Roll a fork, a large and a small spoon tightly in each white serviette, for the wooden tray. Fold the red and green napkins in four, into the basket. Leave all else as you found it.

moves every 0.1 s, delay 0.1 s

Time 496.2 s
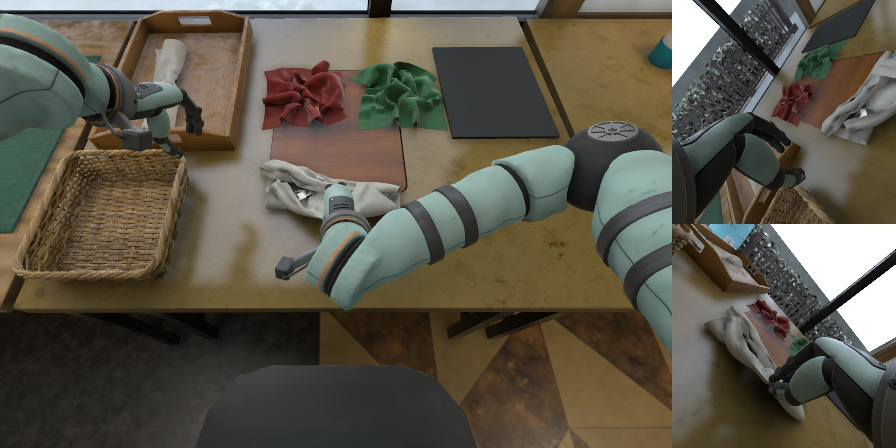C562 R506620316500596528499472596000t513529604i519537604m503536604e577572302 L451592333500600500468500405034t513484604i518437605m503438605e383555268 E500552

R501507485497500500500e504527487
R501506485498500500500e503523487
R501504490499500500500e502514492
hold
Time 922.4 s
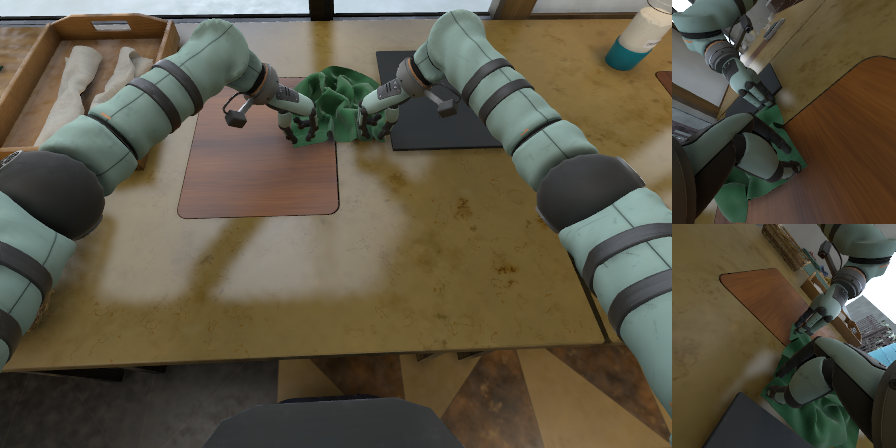C561 R525618366499600500400499502004t513526604i513549606m505536562e574573300 L490617363501600500403501477005t512473605i513448605m505463562e436568294 E497546

R501502499t500504500i501494500 Lt500494500i500504500
R501502498500500499500t500504500i501494499 Lt501494500i501505500
R501502498t500504500i501494499 Lt501494499i501505500
Rt500505500i501494498 Lt501493500i501506500
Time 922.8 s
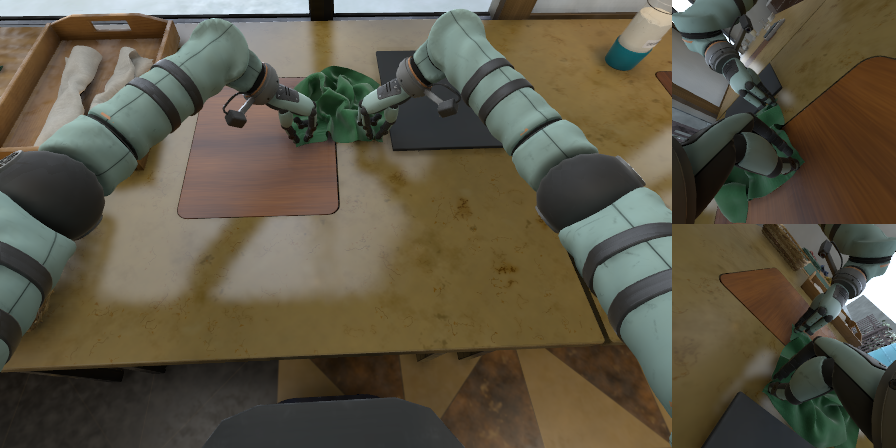C561 R525618366500600500400500502000t513530605i514544606m505536562e574573300 L490617363501600500403502477000t512468605i514453606m505463562e436568294 E497546

Rt500505500 Lt500493499i500506499
Lt500493500i500506499
Rt501506498i501494498 L500501499t500493499i501506498
Rt501511496i502489496m500500498 Li501504499
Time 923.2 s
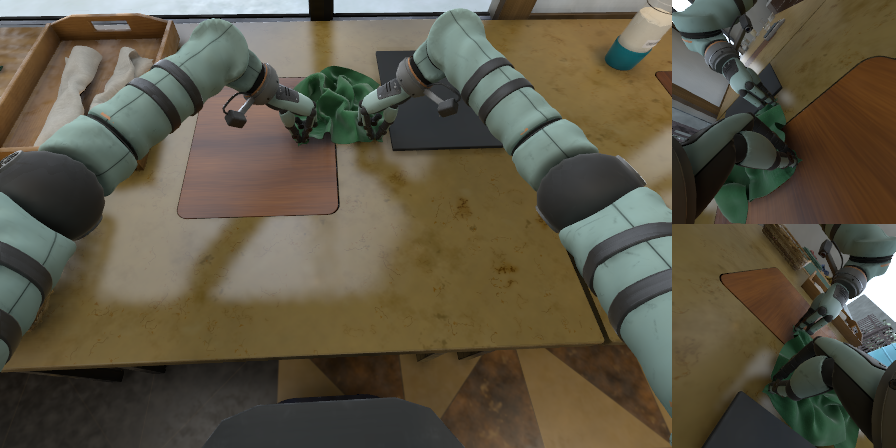C561 R525618366500600500400500502000t513531605i514543605m505536562e574572300 L490617363502600500403502477000t512465606i514457605m505463562e436568294 E497546

R500501499t502515494i503485494m500500497 Lt501490497i501508497
R500501499 Lt502484495i502513495m500500497
Rm500500497 Lt502481493i503517493
Ri503486494m500500497
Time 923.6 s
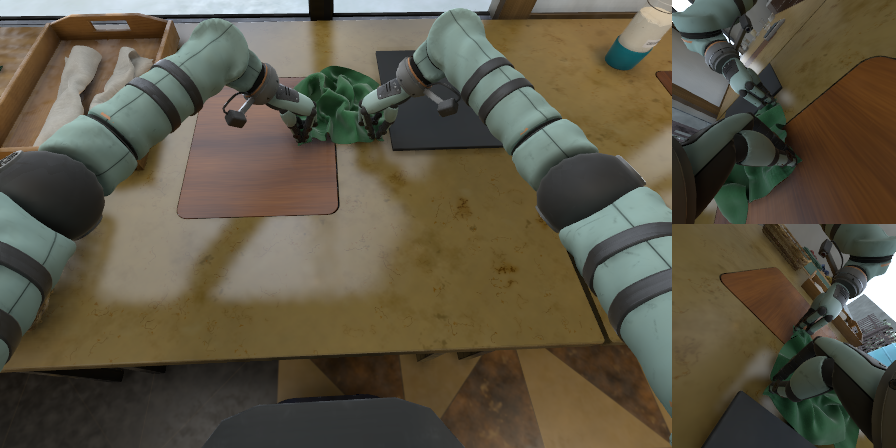C561 R525618366500600500400500502000t512531605i514542605m505536559e574572300 L490617363502600500403502477000t511464605i514457605m505463560e436568294 E497546

Lm500500497
R500502499m500500497
Lm500500497
Rm500500498
Rm500501498 Lm500500498
Lm500500498
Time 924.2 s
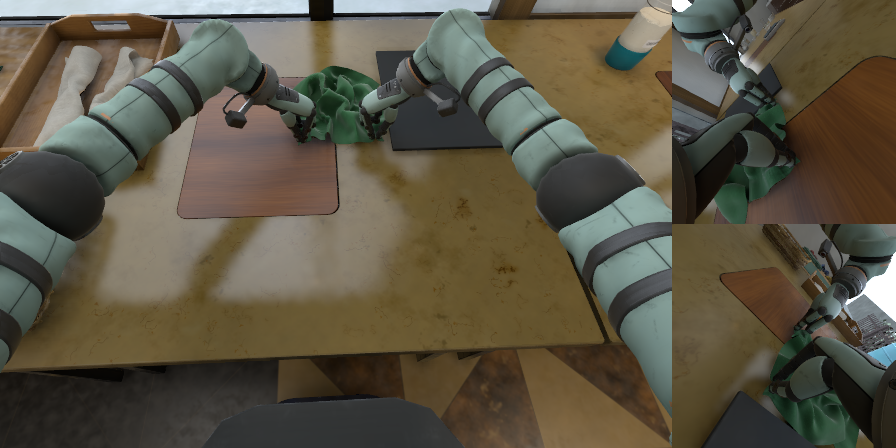C561 R525618366500600500400500502000t512531605i514542605m505537554e574572300 L490618363502600500403502477000t509463605i514458605m505463556e436568294 E497546

Lm500500498
Rm500501499 Lm500500498
Lm500500498
Lm500500498
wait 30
R500497498 L499497499
R500493498 L499493498
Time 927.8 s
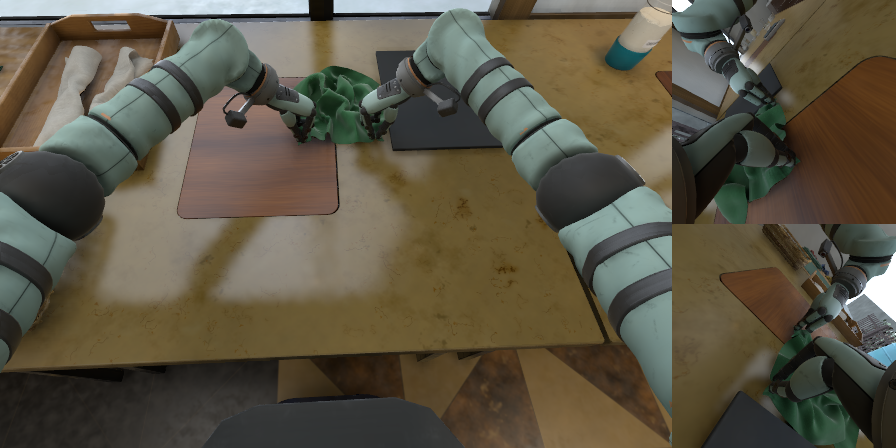C561 R525617366501600500400501502000t512531605i514542605m505538553e574572300 L490617362502600500403502477000t509463605i514458605m505462554e435568294 E497546

R500490498 L499489498
R500488497 L499487497
R500488496 L499487497
R500489497 L499489497t504497499i500499500
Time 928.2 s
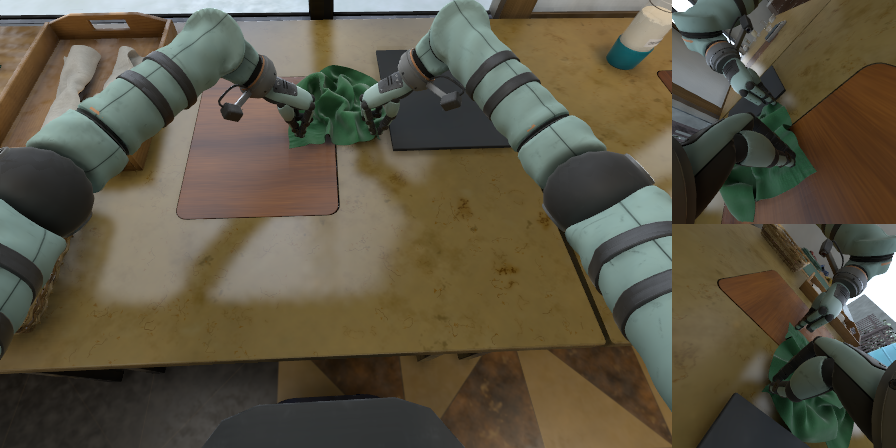C561 R525613365500600500400500502000t512531605i514542605m505538553e576571300 L490613362502600500403502477000t509463605i514459605m505462554e433567293 E497546

R500490498 L499489498t503500499m500501503
R500490498 L499490499t502500499i500499500m500501505
R500493498 L499493498t501496498i501505499m500501506
R500497498500499501500 Li501506498m500500503
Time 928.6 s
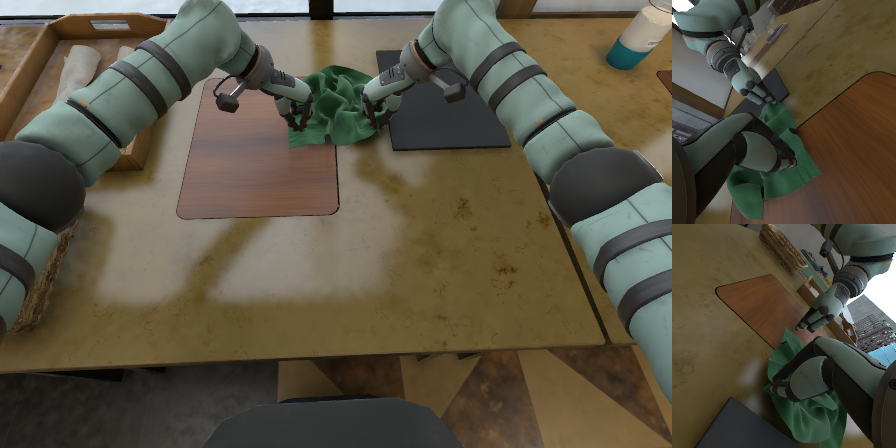C561 R525610365500600500400500502000t512531605i514542605m505538553e577570300 L489609362502600500403502477000t511465605i514456606m505464558e432565294 E497546

R500498498 Lm501500500
R500498498500500500500 Lt502495498m500500499
Li501504499m500500499
hold
Lm500500499
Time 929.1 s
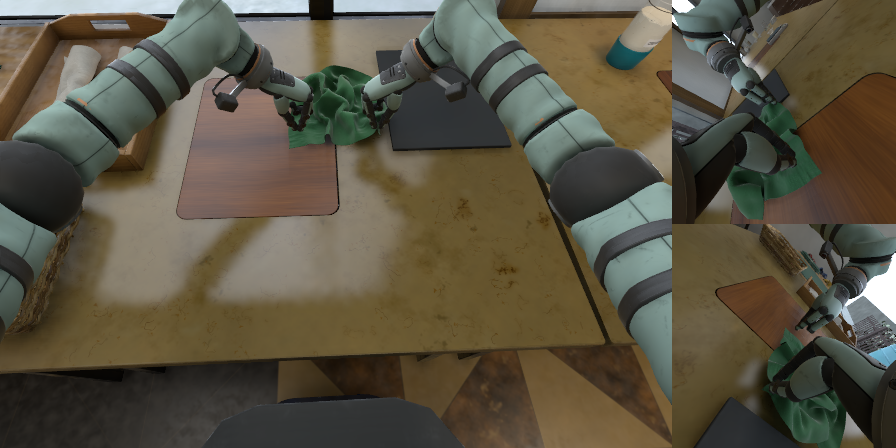C561 R525610365500600500400500501000t512531605i514542605m505538553e577570300 L489609362502600500403502477000t511465604i515457606m505463558e432565294 E497546

hold
Lt501496498
hold
Li500503499
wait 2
L500499499t501498499i501501499
L501500499501500500500t501507500i500492501m500500502
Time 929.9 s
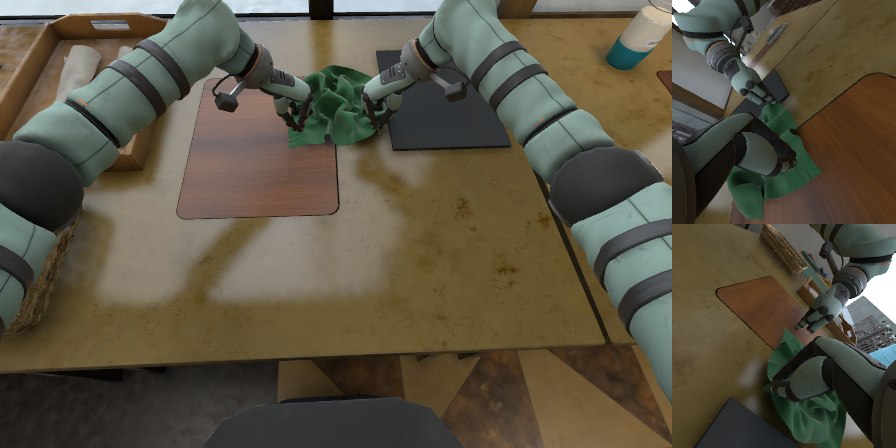C561 R525610365500600500400500501000t512531605i514542605m505538553e577570300 L489610362502600500403502477000t511466604i516458605m505464557e432565294 E497546

L501500498t501517500i499482501m500500504
L501501498t501518500i499478502m500500505
Li498484499
L500500499
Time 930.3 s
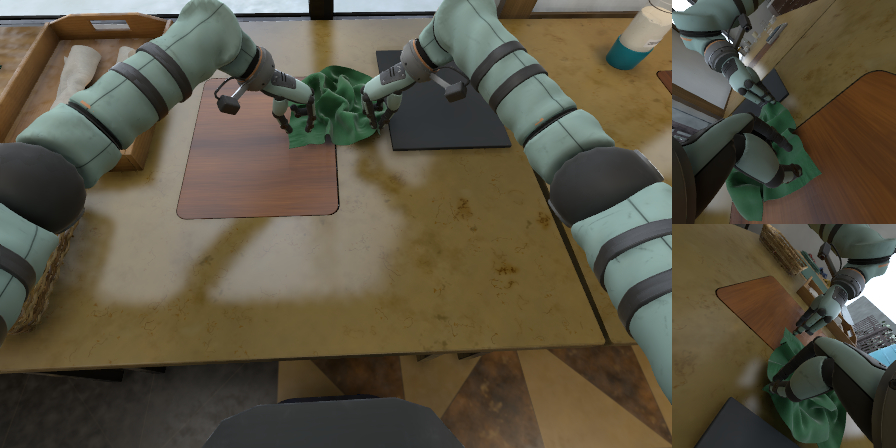C561 R525610365500600500400500501000t512531605i514542605m505538553e577570300 L490611362502600501403502477019t512483604i515439607m505464562e432566293 E497546

L500500499t500502500
L501501498i499499499
L501501498i499500500
L501500499
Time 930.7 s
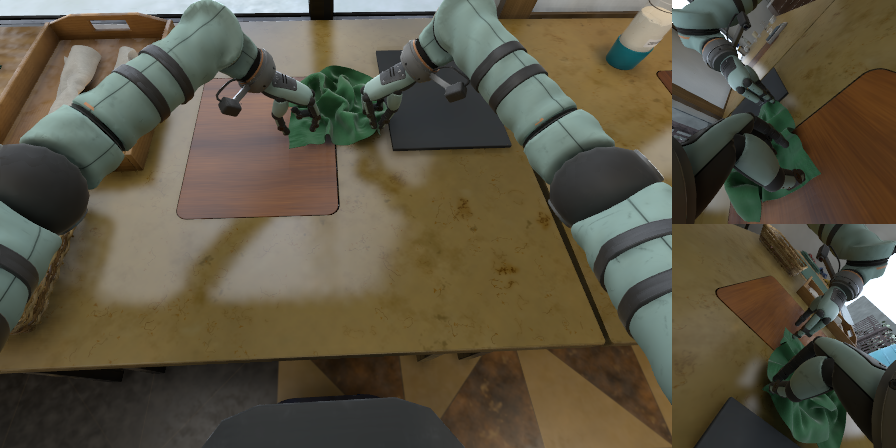C561 R525610365500600500400500501000t512531605i514542605m505538553e577570300 L490612362502600501403502477022t512485604i513437606m505464562e433566293 E497546

Lt501499501i500501500
hold
hold
Lt500499500
hold
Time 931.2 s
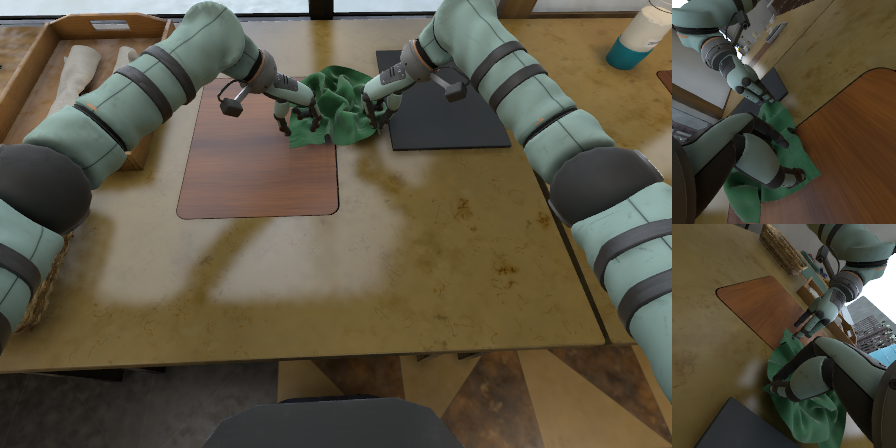C561 R525610365500600500400500501000t512531605i514542605m505538553e577570300 L490612362502600501403502477020t513483605i513438606m505464562e433566294 E497546

hold
L499498498
L499498497
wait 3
L501502498
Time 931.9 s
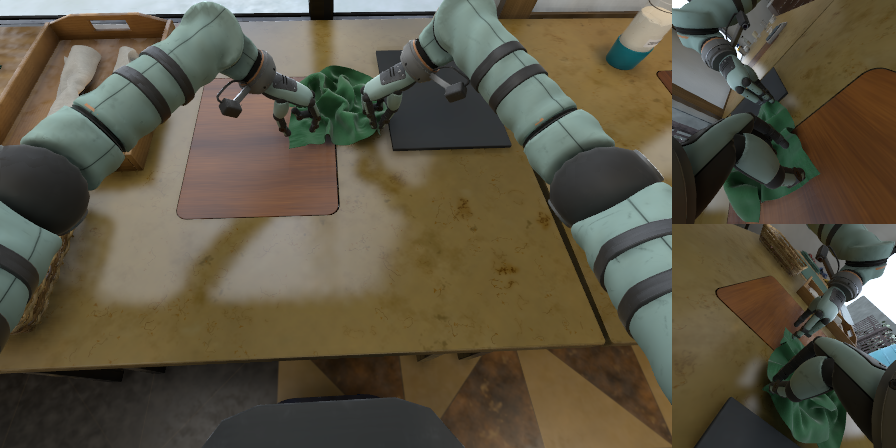C561 R525610365500600500400500501000t512531605i514542605m505538553e577570300 L490612362502600501403502477020t513483605i513438606m505464562e433566293 E497546

L502505498
L502506498500501500500
L501506498
L500505498
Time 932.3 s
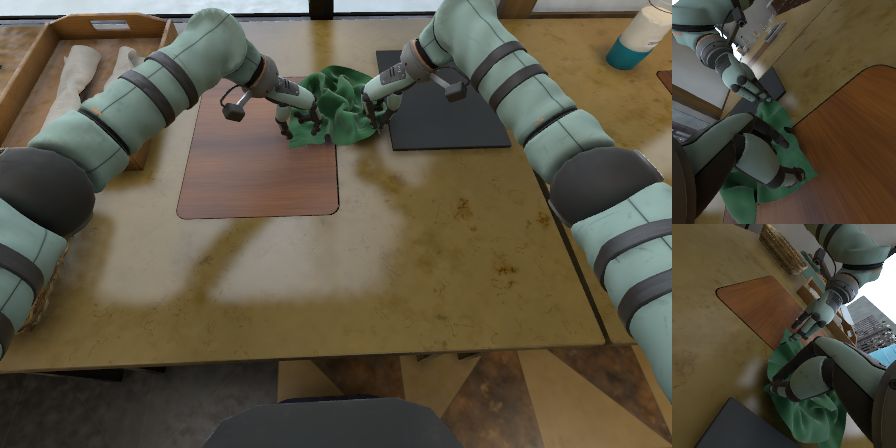C561 R525610365500600500400500501000t512531605i514542605m505538553e577570300 L491614362502600501402502478020t513483605i513438606m505464562e434568293 E497546

L500504498
L500503498
L500503498
hold
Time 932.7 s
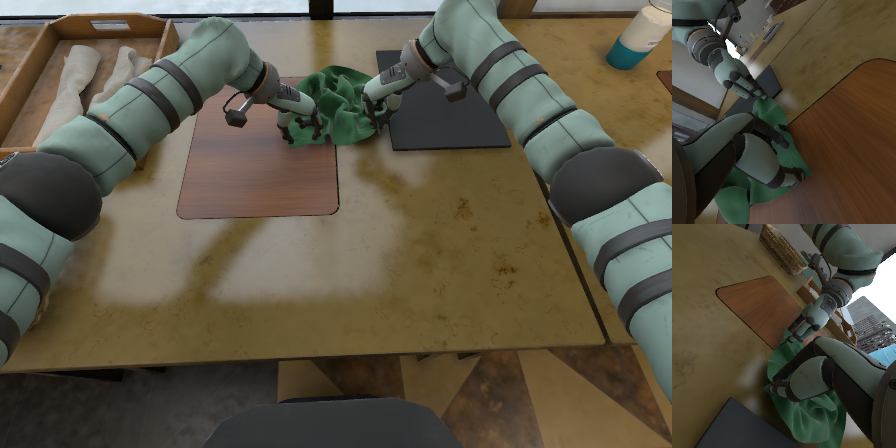C561 R525610365500600500400500501000t512531605i514542605m505538553e577570300 L491617362502600501402502478020t513483605i513438606m505464562e435569293 E497546

hold
R499499498
hold
R500498498
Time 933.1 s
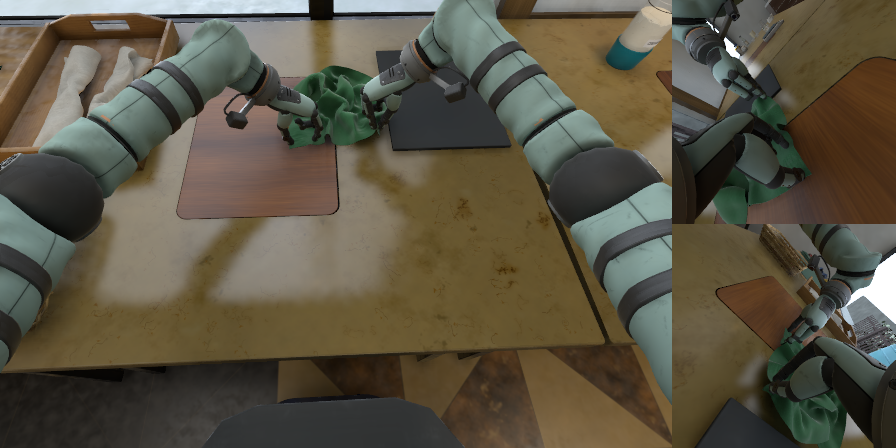C561 R525610365500600500400500501000t512531605i514542605m505538553e577570300 L491617362501600501402502478020t512483605i513438606m505464562e435569293 E497546

hold
L500500498
Lt501500500
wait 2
L499501499
hold
L500500498
hold
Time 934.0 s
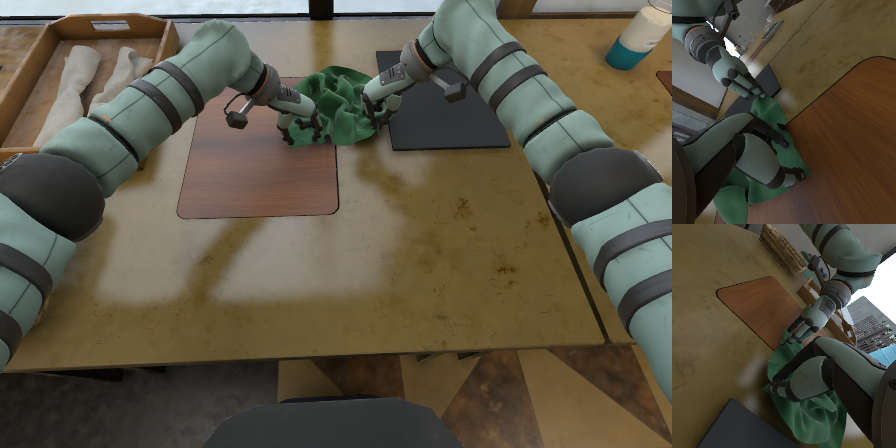C561 R525610365500600500400500501000t512531605i514542605m505538553e577571300 L491617362501600501402501478021t513484604i513438606m505464562e435569293 E497546

Li499500500
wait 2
Lt500495500i500506500
L499501498
Li500506500
Lt500495500i500507500
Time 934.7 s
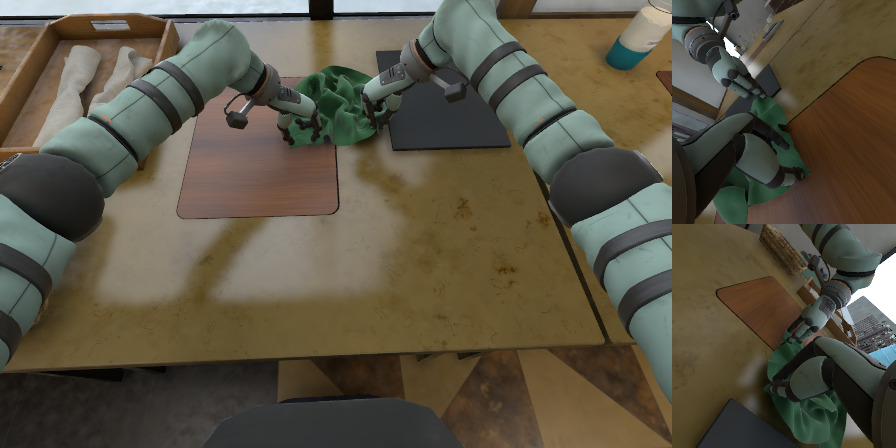C561 R525610365500600500400500501000t512531605i514542605m505538553e577571300 L491617362501600501402502478016t512481605i513442606m505464562e435569293 E497546

Lt500495500i500506500
L500502499t501495500i501507500
Lt501495500i501507500
Lt501495500i501507500
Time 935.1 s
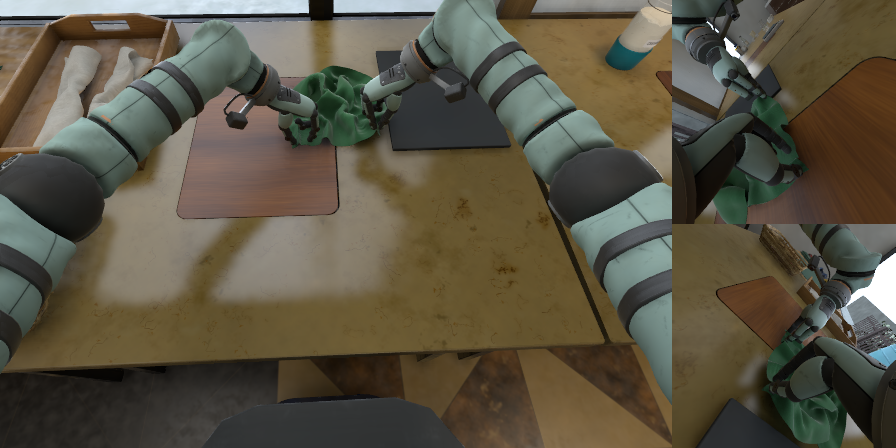C561 R525610365500600500400500501000t512531605i514542605m505538553e577571301 L491617362502600501402502478009t512477605i513448606m505464562e435569294 E497546

L499502498t500495500i501508499
L499502498t500495500i501509499
Lt500495500i501508498
Lt500494499i501506498
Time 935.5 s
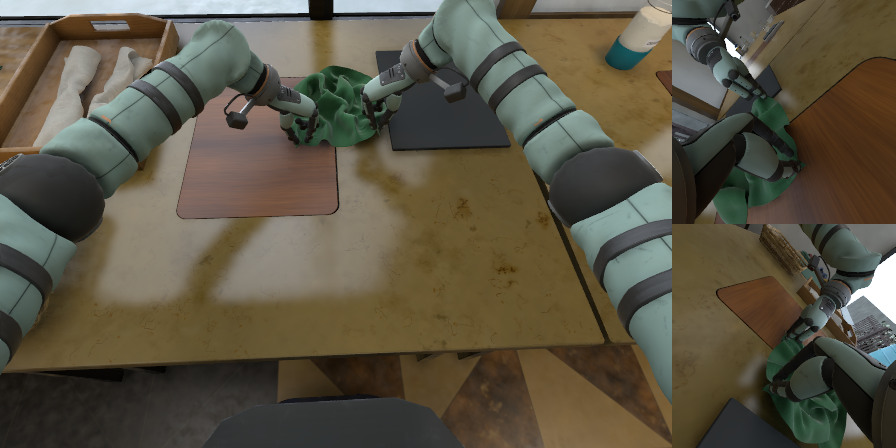C561 R525610365500600500400500501000t512531605i514542605m505538553e577571301 L491617362502600501402502478001t513473605i514455606m505464562e435569293 E497546

Lt500493500i501504499
Lt501495499i501505499
Lt501489497i502510496m500500498
Lt502484494i503515493m500500497
